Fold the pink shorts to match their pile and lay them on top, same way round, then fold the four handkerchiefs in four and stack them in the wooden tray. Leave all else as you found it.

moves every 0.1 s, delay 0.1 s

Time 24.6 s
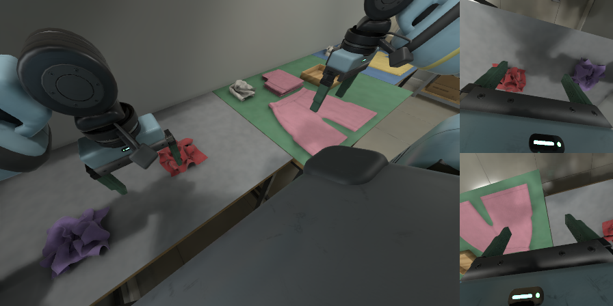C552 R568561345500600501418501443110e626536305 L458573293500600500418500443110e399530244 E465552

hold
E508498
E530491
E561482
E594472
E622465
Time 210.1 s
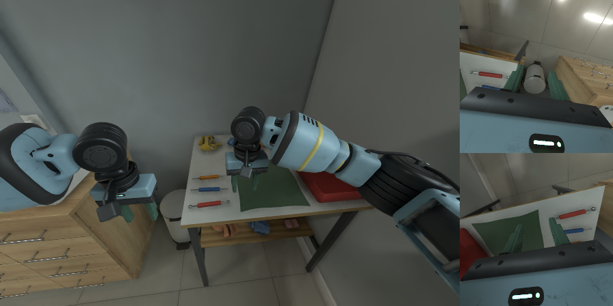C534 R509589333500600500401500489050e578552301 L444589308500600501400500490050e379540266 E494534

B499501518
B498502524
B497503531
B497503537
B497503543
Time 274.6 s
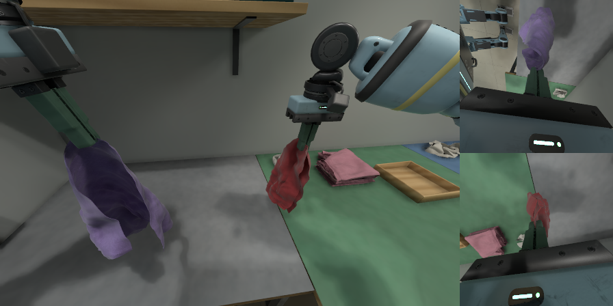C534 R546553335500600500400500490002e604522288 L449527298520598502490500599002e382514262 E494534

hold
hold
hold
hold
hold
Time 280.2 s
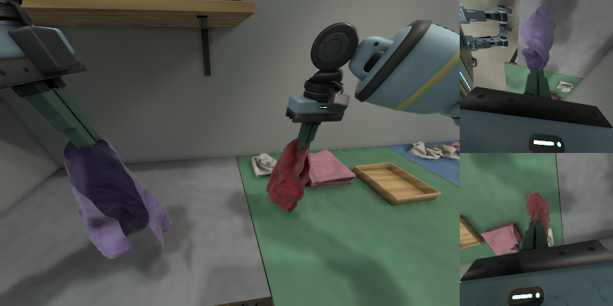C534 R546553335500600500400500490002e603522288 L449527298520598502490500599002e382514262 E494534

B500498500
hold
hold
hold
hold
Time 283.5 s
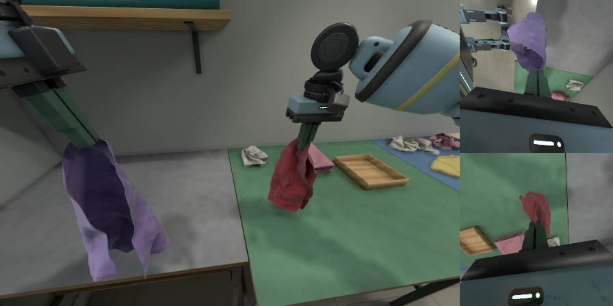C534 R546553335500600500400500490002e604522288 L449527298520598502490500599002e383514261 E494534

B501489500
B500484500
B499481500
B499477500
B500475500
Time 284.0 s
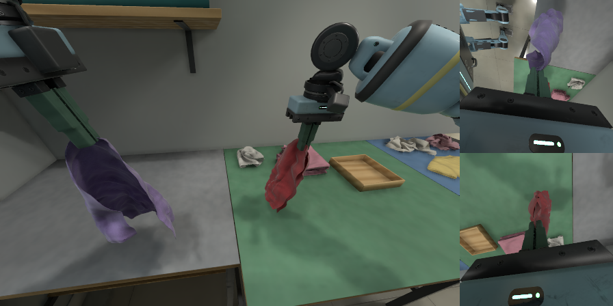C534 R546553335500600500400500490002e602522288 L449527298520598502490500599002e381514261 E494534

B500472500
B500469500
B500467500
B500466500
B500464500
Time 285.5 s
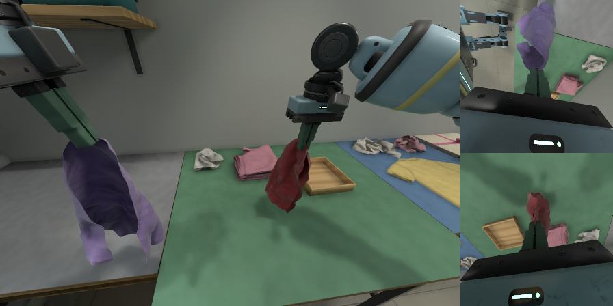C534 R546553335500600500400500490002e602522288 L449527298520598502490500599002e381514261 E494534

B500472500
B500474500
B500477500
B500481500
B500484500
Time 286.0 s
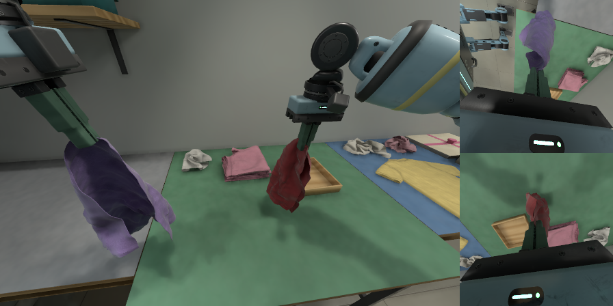C534 R546553335500600500400500490002e602522288 L449527298520598502490500599002e381514261 E494534

B500488500
B500491500
B500495500
B501497500
B504494500
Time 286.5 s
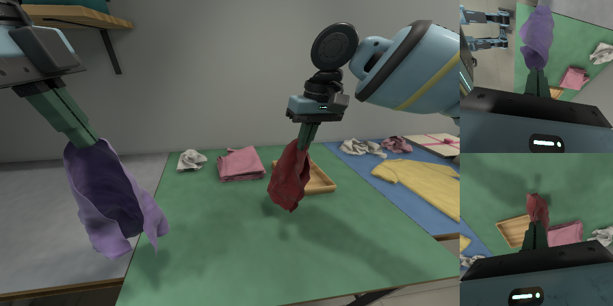C534 R546553335500600500400500490002e603522288 L449527298520598502490500599002e382514261 E494534

B510487500
B516479500
B520473500
B523469499
B524468499
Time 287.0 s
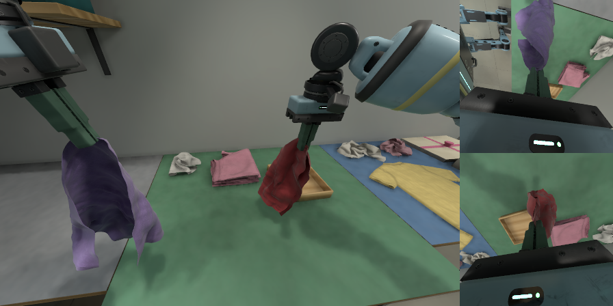C534 R546553335500600500400500490002e602522287 L449527298520598502490500599002e381514260 E494534

B522470499
B520473500
B516479500
B511486500
B505493500
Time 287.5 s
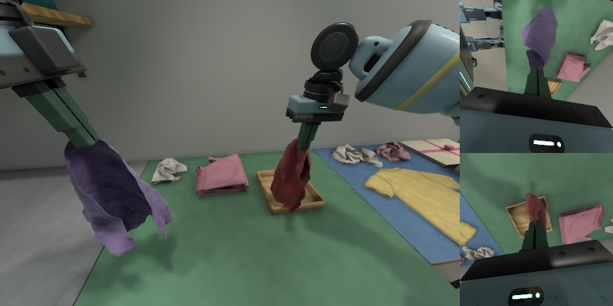C534 R546553335500600500400500490002e602522287 L449527298519598502490500599002e381514260 E494534

hold
hold
hold
hold
hold
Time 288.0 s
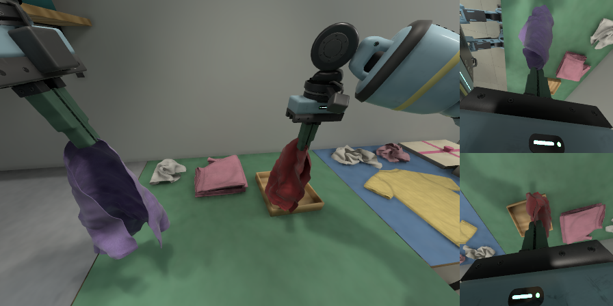C534 R546553335500600500400500490002e604522288 L449527298520598502490500599002e383514262 E494534

hold
hold
hold
hold
hold
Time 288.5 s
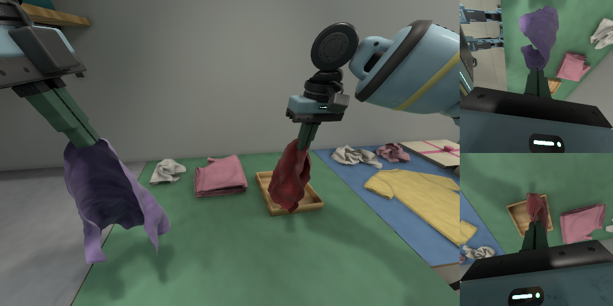C534 R546553335500600500400500490002e604522288 L449527298520598502490500599002e382514262 E494534

hold
hold
hold
hold
hold
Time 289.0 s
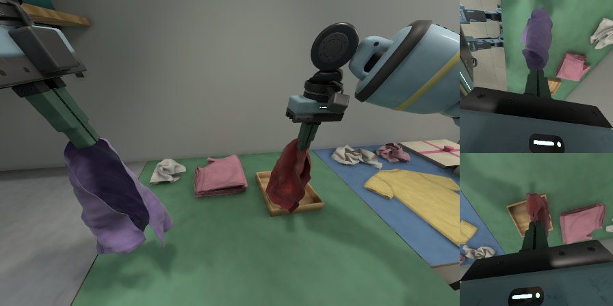C534 R546553335500600500400500490002e604522288 L449527298520598502490500599002e382514262 E494534

hold
hold
hold
hold
hold
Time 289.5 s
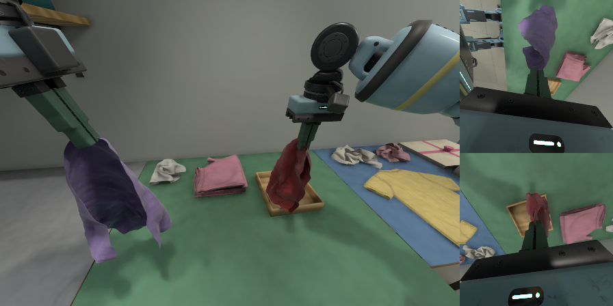C534 R546553335500600500400500490002e604522288 L449527298520598502490500599002e382514262 E494534

hold
hold
hold
hold
hold
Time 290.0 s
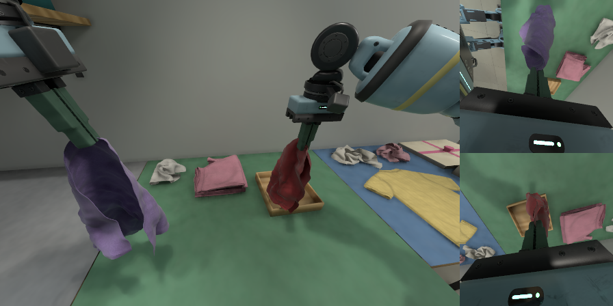C534 R546553335500600500400500490002e604522288 L449527298520598502490500599002e382514262 E494534

hold
hold
hold
hold
hold
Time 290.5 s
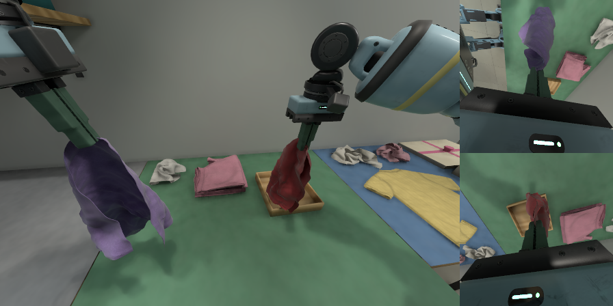C534 R546553335500600500400500490002e604522288 L449527298520598502490500599002e382514262 E494534

hold
hold
hold
hold
hold
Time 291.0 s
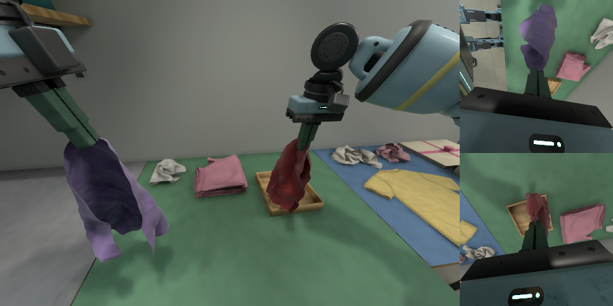C534 R546553335500600500400500490002e604522288 L449527298520598502490500599002e382514262 E494534

hold
hold
hold
hold
hold
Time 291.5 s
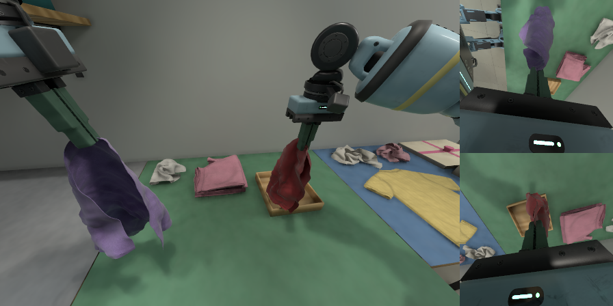C534 R546553335500600500400500490002e604522288 L449527298520598502490500599002e382514262 E494534

hold
hold
hold
hold
hold
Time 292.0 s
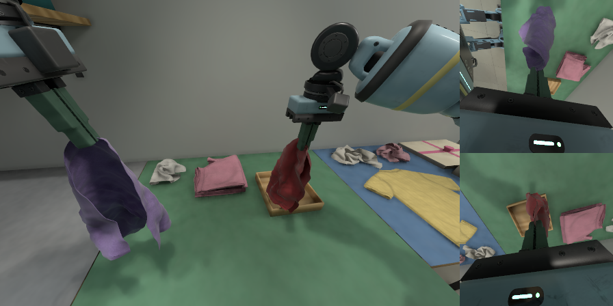C534 R546553335500600500400500490002e604522288 L449527298520598502490500599002e382514262 E494534

hold
hold
hold
hold
hold
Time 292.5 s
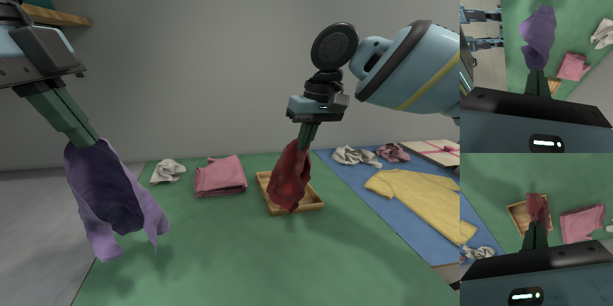C534 R546553335500600500400500490002e604522288 L449527298520598502490500599002e382514262 E494534

hold
hold
hold
hold
hold
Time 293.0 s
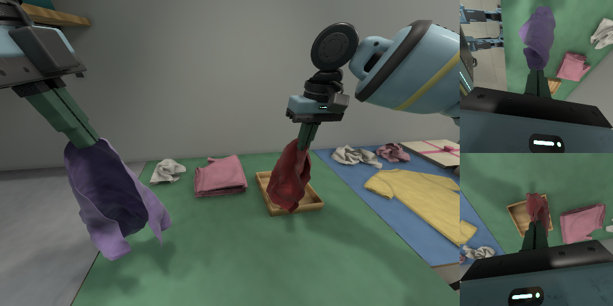C534 R546553335500600500400500490002e604522288 L449527298520598502490500599002e382514262 E494534

hold
hold
hold
hold
hold
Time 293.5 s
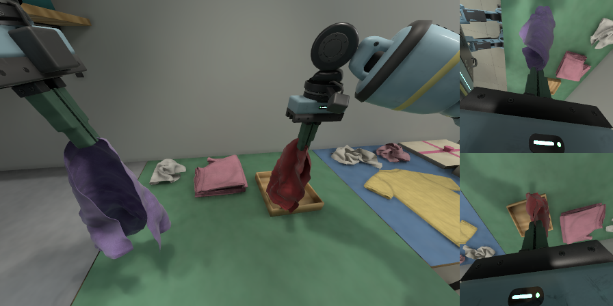C534 R546553335500600500400500490002e604522288 L449527298520598502490500599002e382514262 E494534

hold
hold
hold
hold
hold
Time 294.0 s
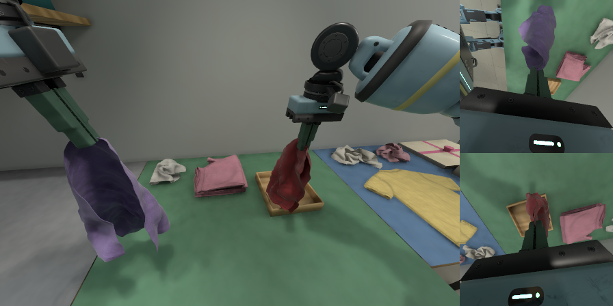C534 R546553335500600500400500490002e604522288 L449527298520598502490500599002e382514262 E494534

hold
hold
hold
hold
hold
hold
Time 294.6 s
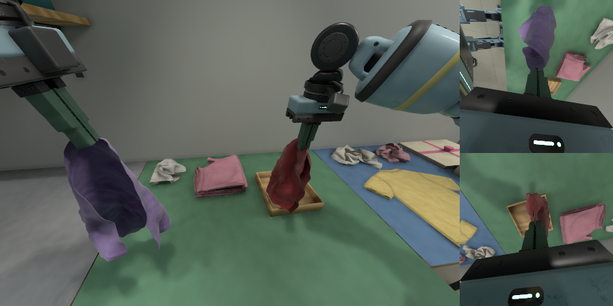C534 R546553335500600500400500490002e604522288 L449527298520598502490500599002e382514262 E494534

hold
hold
hold
hold
hold
R500495503e497492499
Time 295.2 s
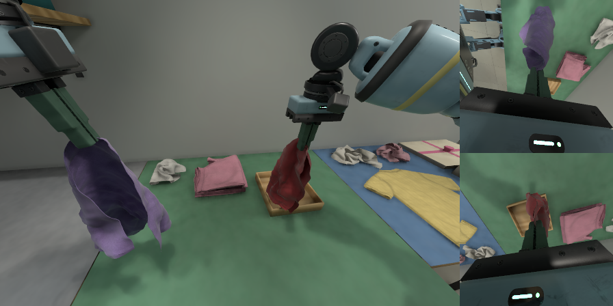C534 R546553335500600500400500490002e604522288 L449527298520598502490500599002e382514262 E494534

R499489507500499500500e493486499
R498485512e489487501
R498487516500498500500
R497493522
R497499526501498500500
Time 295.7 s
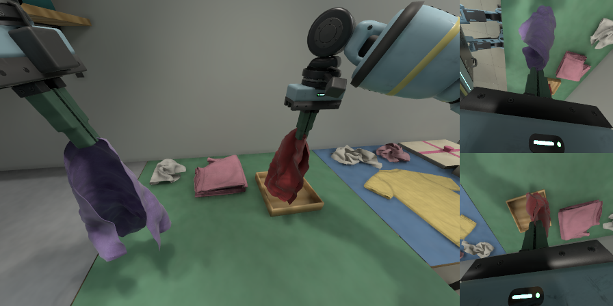C534 R545547341500600500401500488002e599517289 L449527298520598502490500599002e382514262 E494534

R497504528
R497506526501499499500
R498509518
R499511509501499500500
R500513503
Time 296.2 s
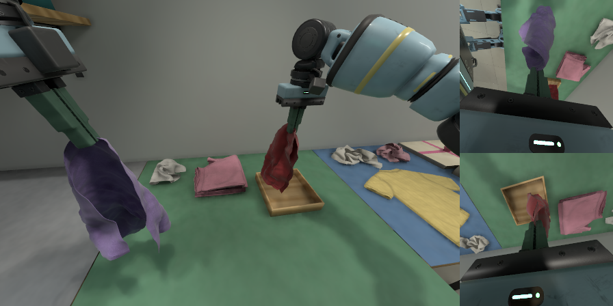C534 R544550353500600500401500486002e589518294 L449527298520598502490500599002e383514261 E494534

R500513500500499500500
R500508500
hold
hold
hold
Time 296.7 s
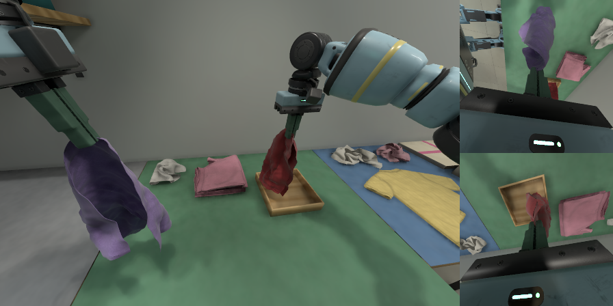C534 R544555353500600500401500485002e590521294 L449527298520598502490500599002e382514262 E494534

hold
hold
hold
hold
hold
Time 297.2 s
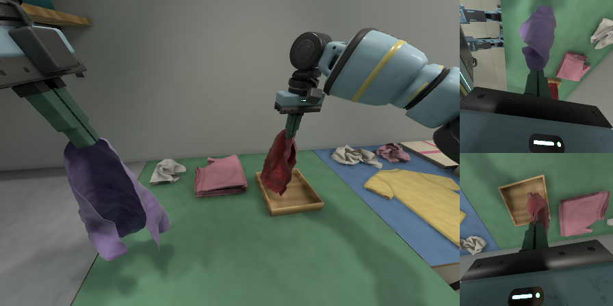C534 R544555353500600500401500485002e590521294 L449527298520598502490500599002e382514262 E494534

hold
hold
hold
hold
hold
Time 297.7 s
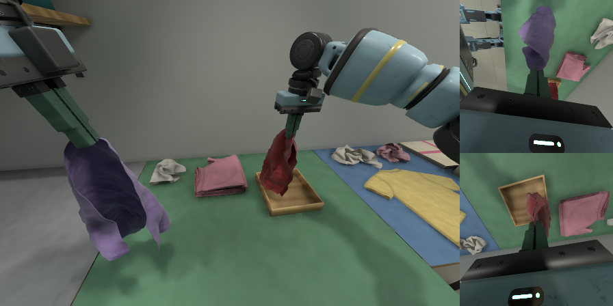C534 R544555353500600500401500485002e590521294 L449527298520598502490500599002e382514262 E494534

hold
hold
hold
hold
hold
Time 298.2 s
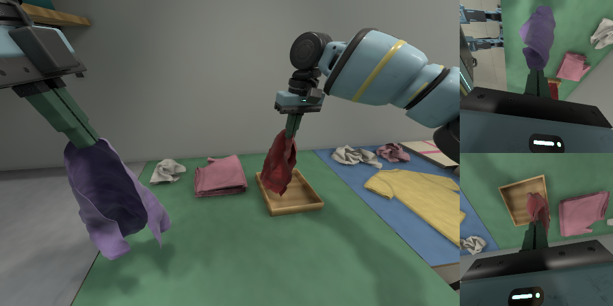C534 R544555353500600500401500485002e590521294 L449527298520598502490500599002e382514262 E494534

hold
R504503501
R509506501e506499498
R511510501
R511513502
R510518502
R509521501
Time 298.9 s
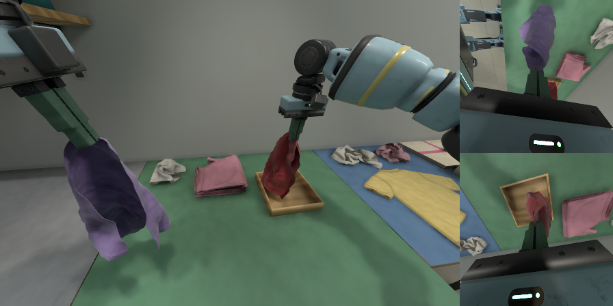C534 R548558354500600500401500485002e593522294 L449527298520598502490500599002e382514262 E494534

R510520501
R512519501
R513518502
R514518502
R515518502
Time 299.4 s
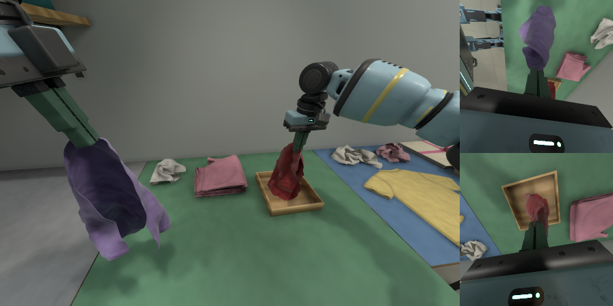C534 R554569355500600500401500485002e598528293 L449527298520598502490500599002e382514262 E494534

R515517502
R516516502
R516516502
R516517502e508506497
R515517503e507505497
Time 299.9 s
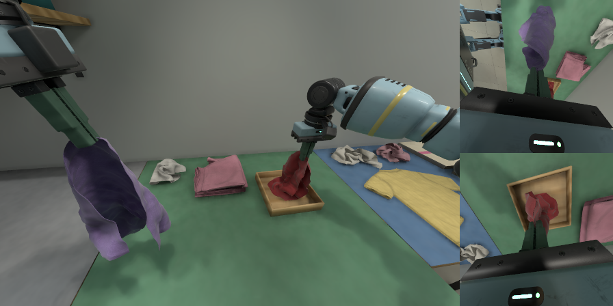C534 R562578356500600500401500485002e604533291 L449527298520598502490500599002e382514262 E494534

R515516503e507506497
R514517502e506508498
R513517501e505507499
R512514502
R509511501
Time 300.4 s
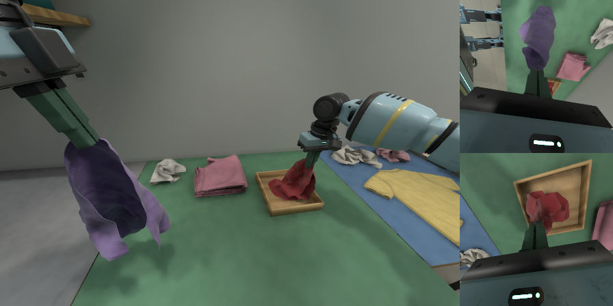C534 R570588357500600500401500485002e607536289 L449527298520598502490500599002e382514262 E494534

R506509501
R503505501
hold
hold
hold
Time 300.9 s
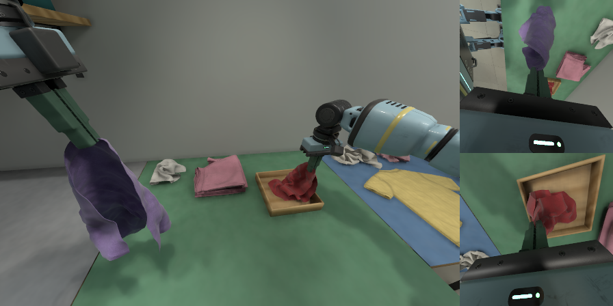C534 R573592358500600500401500485002e608538289 L449527298520598502490500599002e382514262 E494534

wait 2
R500493500
R499486500
R498479500
R497476499
R495474499
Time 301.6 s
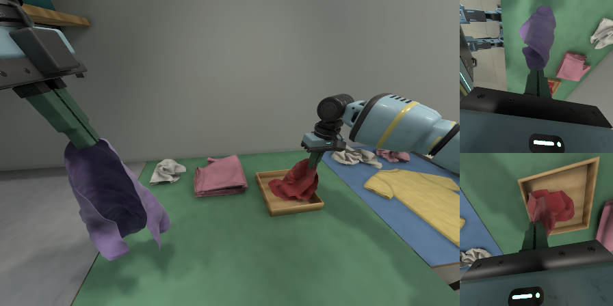C534 R572586358500600501401500485002e608536289 L449527298520598502490500599002e382514262 E494534

R493473499
R491472499499502500500
R490472499500505500500e492484501
R487473498500506500500
R483474498500506500500
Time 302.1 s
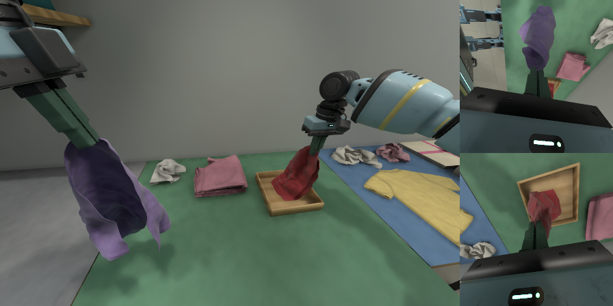C534 R569572357500600500401500488002e605529290 L449527298520598502490500599002e382514261 E494534

R481476498500507500500
R480478497500507500500
R480481497500508500500
R480484497500510500500
R479486497500511500500
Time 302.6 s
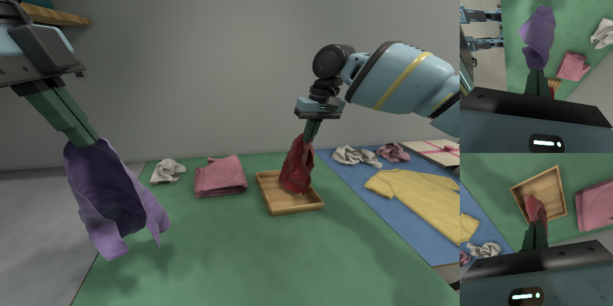C534 R559559356500600500400500501002e598523292 L449527298520598502490500599002e383514262 E494534

R478487497500511500500
R478490497500511500500e487489501
R479493497500511501500e488491502
R481496497500511501500
R484500498500509500500
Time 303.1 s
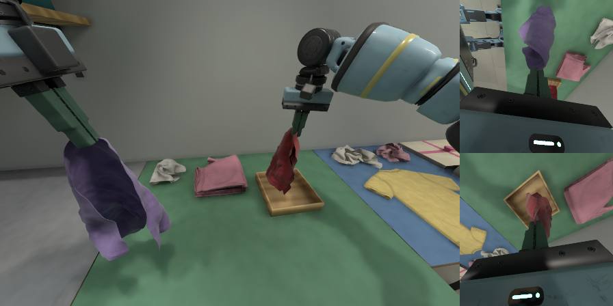C534 R547553354500600500402500522002e591518293 L449527298520598502490500599002e383514262 E494534

R487502498500507500500
R490503498500506500500
hold
hold
hold
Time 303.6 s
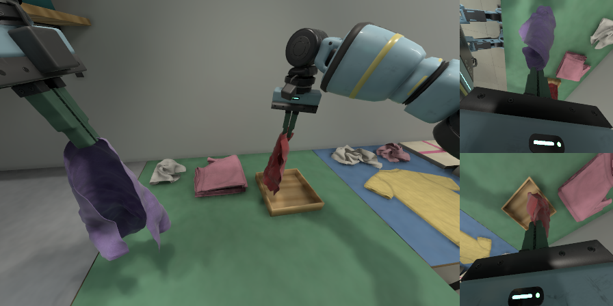C534 R541553353500600500406500534002e588518294 L449527298520598502490500599002e383514262 E494534

hold
hold
hold
hold
hold
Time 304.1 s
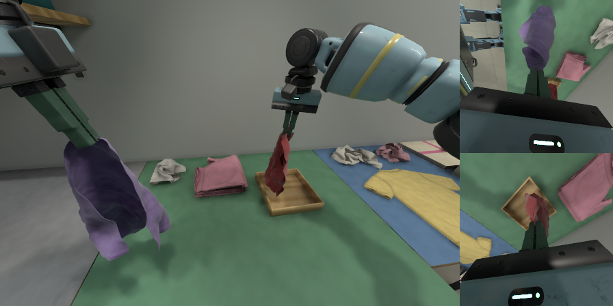C534 R541553353500600500406500534002e588518294 L449527298520598502490500599002e382514262 E494534

hold
hold
hold
hold
hold
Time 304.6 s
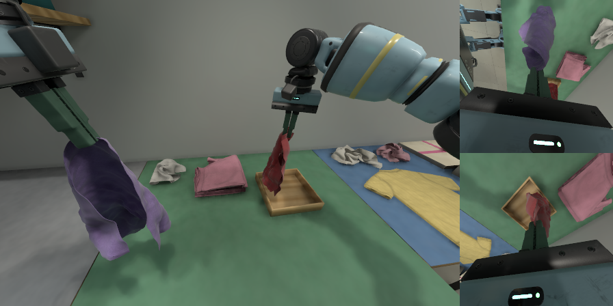C534 R541553353500600500406500534002e588518294 L449527298520598502490500599002e382514262 E494534

hold
hold
hold
hold
hold
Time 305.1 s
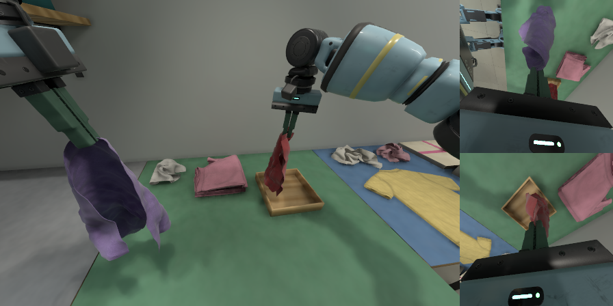C534 R541553353500600500406500534002e588518294 L449527298520598502490500599002e382514262 E494534

hold
hold
hold
hold
hold
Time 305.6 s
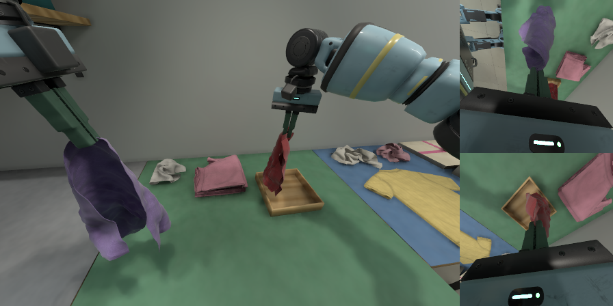C534 R541553353500600500406500534002e588518294 L449527298520598502490500599002e382514262 E494534

hold
hold
hold
hold
hold
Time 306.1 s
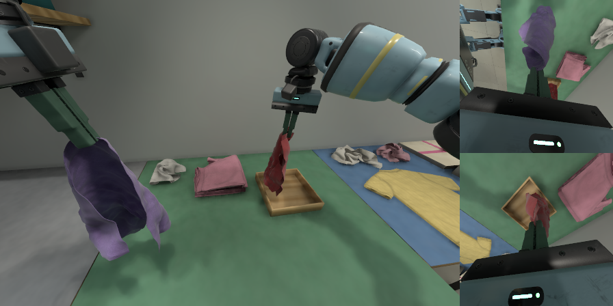C534 R541553353500600500406500534002e588518294 L449527298520598502490500599002e382514262 E494534

hold
hold
R499501500
R499505500
R499510500500499500500
R499514500500498500500
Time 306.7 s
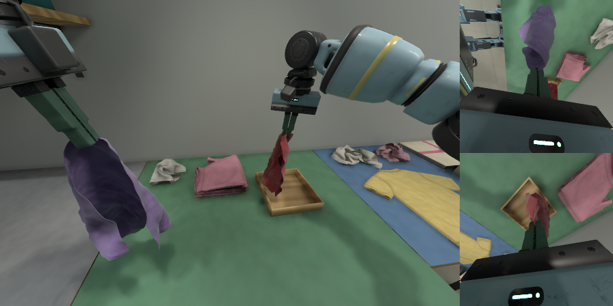C534 R541555353500600500406500534002e588519294 L449527298520598502490500599002e383514262 E494534

R500515500500497500500
R506516501500495500500
R512516502500494500500
R515514502500493500500
R516512502500492500500
